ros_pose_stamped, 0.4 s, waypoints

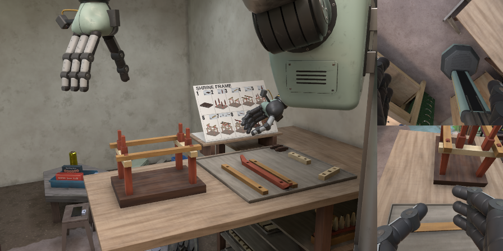R 328 -368 222, 58 56 -59, 76 -63 16, 34, tips 0 -26 145, 23 25 147, 0 25 147, -23 25 147. L 429 315 486, 0 0 -100, 0 -100 0, 126, tips 0 76 145, 23 -74 147, 0 -74 147, -23 -74 147. Base. Camera -62 863 559, 46 -86 -24, -89 -46 -3
right_pose: {position: {x: 0.3280, y: -0.3676, z: 0.2218}, orientation: {x: -0.791, y: -0.413, z: -0.432, w: 0.126}}
right_gripper: {position: 0.0337}
right_thumb: {thumb_x: 0.0000, thumb_y: -0.0264, thumb_z: 0.1449}
right_index: {index_x: 0.0230, index_y: 0.0248, index_z: 0.1469}
right_middle: {middle_x: 0.0000, middle_y: 0.0250, middle_z: 0.1468}
right_ring: {ring_x: -0.0230, ring_y: 0.0248, ring_z: 0.1470}
left_pose: {position: {x: 0.4286, y: 0.3149, z: 0.4859}, orientation: {x: -1.000, y: 0.000, z: 0.001, w: 0.000}}
left_gripper: {position: 0.1261}
left_thumb: {thumb_x: 0.0000, thumb_y: 0.0757, thumb_z: 0.1449}
left_index: {index_x: 0.0230, index_y: -0.0741, index_z: 0.1465}
left_middle: {middle_x: 0.0000, middle_y: -0.0741, middle_z: 0.1465}
left_ring: {ring_x: -0.0230, ring_y: -0.0741, ring_z: 0.1465}
base: {forward: 0.0000, left: 0.0000, turn_left: 0.000}

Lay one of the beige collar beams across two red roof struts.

right_pose: {position: {x: 0.1944, y: -0.4419, z: 0.1999}, orientation: {x: -0.832, y: -0.507, z: -0.217, w: 0.052}}
right_gripper: {position: 0.0338}
right_thumb: {thumb_x: 0.0000, thumb_y: -0.0263, thumb_z: 0.1448}
right_index: {index_x: 0.0230, index_y: 0.0241, index_z: 0.1468}
right_middle: {middle_x: 0.0000, middle_y: 0.0243, middle_z: 0.1467}
right_ring: {ring_x: -0.0230, ring_y: 0.0241, ring_z: 0.1469}
left_pose: {position: {x: 0.4288, y: 0.3151, z: 0.4856}, orientation: {x: -1.000, y: 0.000, z: 0.001, w: 0.000}}
